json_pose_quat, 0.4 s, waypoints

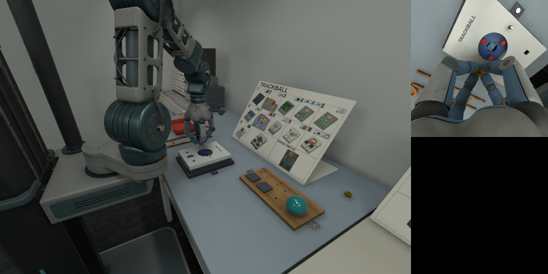R 381 46 880, 0 0 -100, -99 16 0, 14, tips 0 -17 157, 17 0 157, 0 17 157, -16 0 157. Base. Camera 122 -572 1224, 37 81 -45, 90 -43 -2
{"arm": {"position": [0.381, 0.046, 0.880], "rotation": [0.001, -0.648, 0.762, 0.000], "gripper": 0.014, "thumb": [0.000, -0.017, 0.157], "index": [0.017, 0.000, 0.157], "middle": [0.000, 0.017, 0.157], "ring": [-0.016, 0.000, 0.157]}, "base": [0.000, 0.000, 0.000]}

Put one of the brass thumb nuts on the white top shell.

{"arm": {"position": [0.382, 0.046, 0.871], "rotation": [0.000, -0.648, 0.762, -0.001], "gripper": 0.000, "thumb": [0.000, -0.012, 0.155], "index": [0.011, -0.001, 0.155], "middle": [0.000, 0.009, 0.153], "ring": [-0.009, -0.001, 0.154]}}
